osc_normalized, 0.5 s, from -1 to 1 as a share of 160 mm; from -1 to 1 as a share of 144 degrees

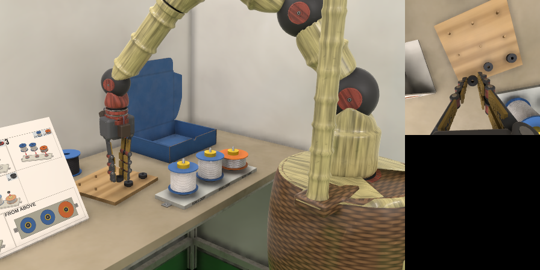R 586 319 78, 2 1 -100, 2 -100 -1, 26. Base. Camera -512 947 596, 72 -63 -30, -66 -76 1

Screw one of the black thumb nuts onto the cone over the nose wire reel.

[-0.140, -0.675, 0.256, -0.006, -0.074, -0.061, 0.77, 0.000, 0.000, 0.000]
